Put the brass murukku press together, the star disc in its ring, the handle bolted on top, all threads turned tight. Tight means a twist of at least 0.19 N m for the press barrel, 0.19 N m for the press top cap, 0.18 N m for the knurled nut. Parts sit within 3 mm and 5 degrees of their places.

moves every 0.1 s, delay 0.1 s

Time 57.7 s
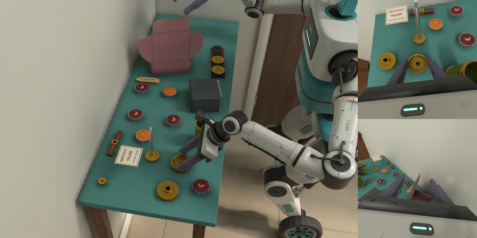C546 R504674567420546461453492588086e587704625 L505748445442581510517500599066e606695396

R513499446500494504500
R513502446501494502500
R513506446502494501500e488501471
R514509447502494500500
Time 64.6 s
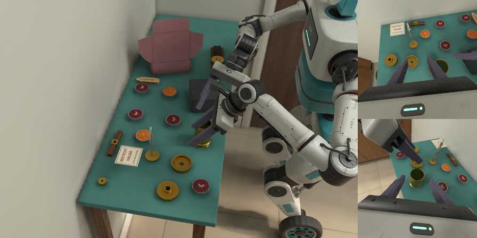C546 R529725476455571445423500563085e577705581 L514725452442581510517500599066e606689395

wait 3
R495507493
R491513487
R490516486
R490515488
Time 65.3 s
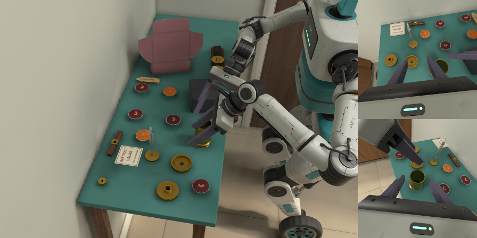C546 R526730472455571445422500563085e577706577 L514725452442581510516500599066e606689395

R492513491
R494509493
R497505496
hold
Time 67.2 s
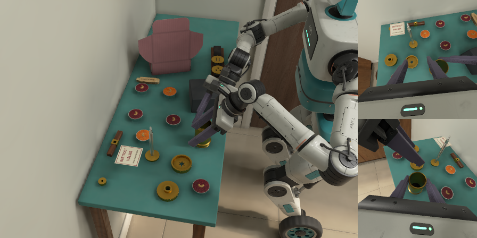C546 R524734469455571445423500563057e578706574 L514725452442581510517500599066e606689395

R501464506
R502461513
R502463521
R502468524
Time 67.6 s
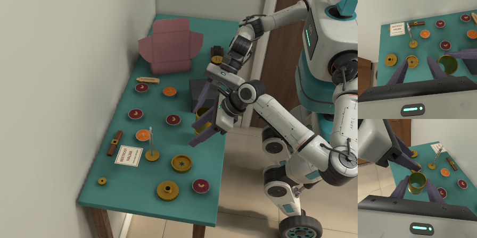C546 R524719473455571445422500563057e575699578 L514725452442581510517500599066e606689395

R502476521
R502484515
R500492508
R500497503
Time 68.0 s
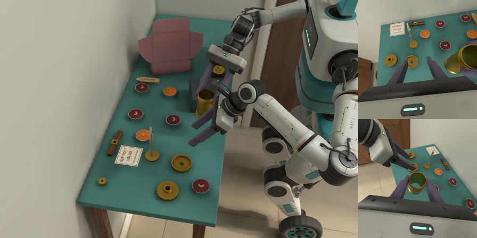C546 R525710481455571445422500563057e574696583 L514725452442581510517500599066e606689395

hold
hold
B500500501
B499500506
B496500517
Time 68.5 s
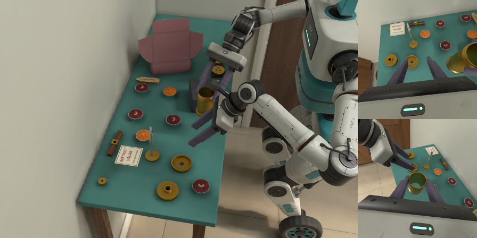C546 R525710481455571445422500563057e573696582 L515725452442581510516500599066e607689395

B493500530
R501499498 L502500499 B490500542
R501499498 B488499553
L501500499 B487499561
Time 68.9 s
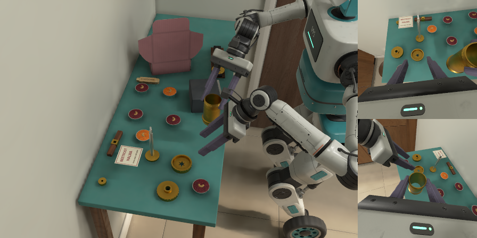C546 R533710468461571441416500555057e571696571 L526725438441581504506500600066e628689390

L501499499 B486499568
R501499500 B484499573
B483499575
B483499576
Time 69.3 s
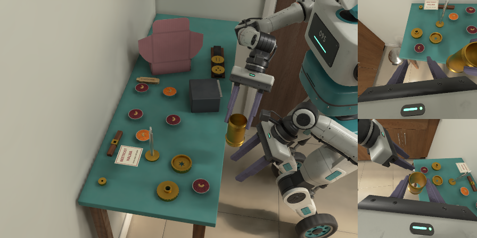C546 R555710443475571434407500536057e570696552 L554725412442581491485500599066e665688387

L500500500 B484499574
B485499571
B486499565
B487499557
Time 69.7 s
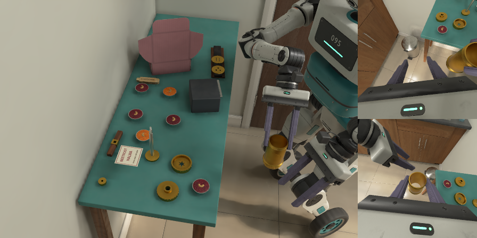C546 R583710423490571430401500514057e573696533 L589725393445581479464500593066e701688393

B490499547
B492500537
L498500500 B495500526
R499500501 B497500513
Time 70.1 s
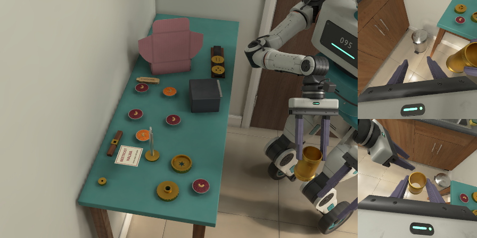C546 R601710415499571429400500501057e576696523 L612725385448581471451500587066e720688399

R498500501 L498500501 B503500503
B513500499
B526500499
B538500500
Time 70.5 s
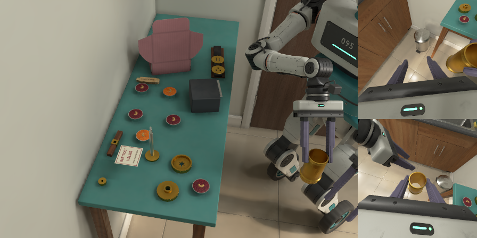C546 R600709412500571429400499500057e571696520 L610724383449581471450500587066e716689396

B548500501
B556500501
B561500500
B563500500
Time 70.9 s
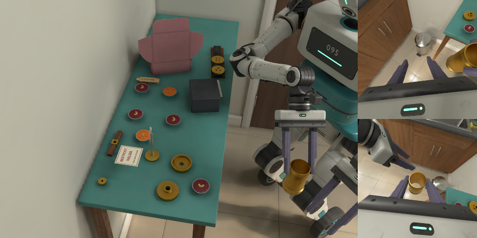C546 R581710400500571429400500500057e551696508 L592724371449581471450500587066e696689384

B563500500
B559500501
B553500501
B544500500
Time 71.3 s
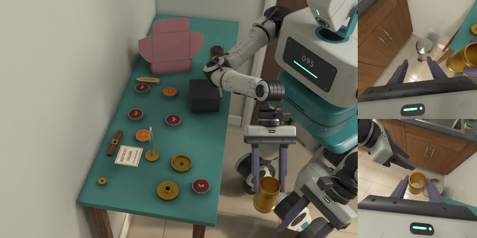C546 R558710386500571429400500499057e529696494 L569725357449581471450500587066e674689370

B533500500
R501498501 B521500500
B509500500
hold
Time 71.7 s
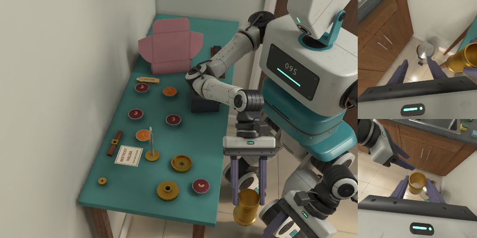C546 R547710379500571429400500499057e520696488 L558725350449581471450500587066e665689364

hold
R487492497500499500500 L502494512499505502524 B501500500
R473486495500497500500 L503490525498511503500
R461482500500495500500 L498490536498515504500
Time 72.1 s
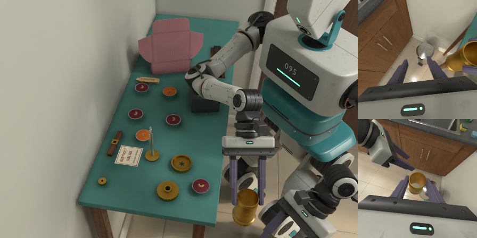C546 R544708378501571430400500498057e519693488 L559723353446580473455500589066e669686365

R456482507499495500500 L491493544498517505500
R454485515499496500500 L485497548498518506500
R455490522499496500500 L481500549499518506500
R458494528500495500500 L478504549500518506500
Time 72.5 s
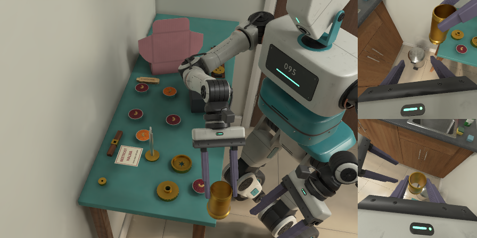C546 R525701383507571429400500491057e512691497 L554721372435574485479500598090e670686366

R462498533500495500500 L476506549500518506500
R466502537500495501500 L475509550500518507500
R470505541500495501500e487512533 L474511550500518507500
R474508543500495500500e490515534 L473512549501518506500
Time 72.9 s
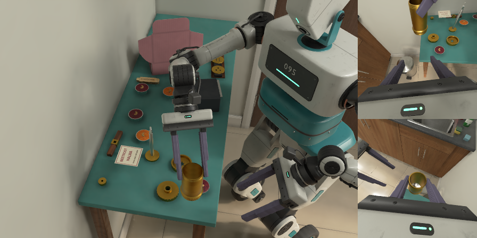C546 R509701398512570430401499483057e506694511 L544724394426567504506500600090e660697365

R479512545500495499500 L473513548501518506500
R484515547500495500500 L473515548501518506500
R489517547501495500500 L474516547502518506500e470526507
R495519547501495500500 L473517545503517506500e471523508
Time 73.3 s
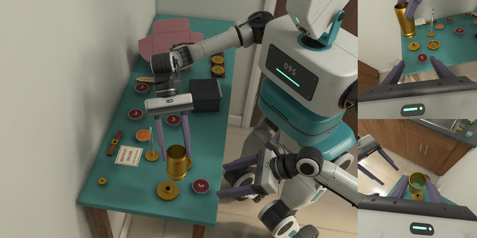C546 R501707418517570431403499476057e503701528 L532730416425561526533500594090e647710367

R501523546500494500500 L473518542503517506500
R508527544500494500500 L472520538503518506500
R513528539501495499500 L472521532503517505500
R514526528501497499500 L475520524502512503500
